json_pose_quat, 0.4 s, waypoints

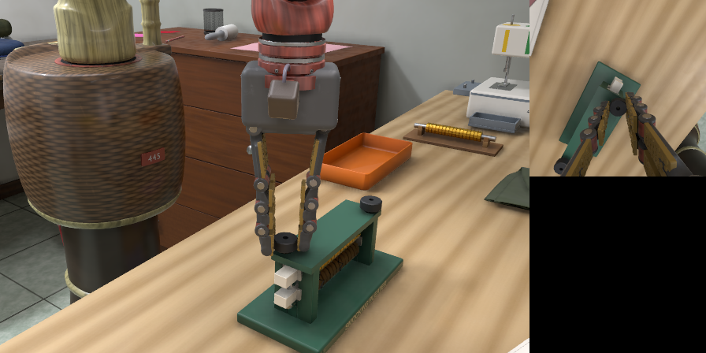R 747 -229 116, 0 0 -100, -80 -60 0, 25. Camera 1055 -620 383, -61 70 -38, 75 66 1
{"arm": {"position": [0.747, -0.229, 0.116], "rotation": [0.001, 0.894, -0.449, -0.001], "gripper": 0.025}}

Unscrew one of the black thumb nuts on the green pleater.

{"arm": {"position": [0.746, -0.229, 0.117], "rotation": [0.001, 0.954, -0.301, -0.002], "gripper": 0.035}}
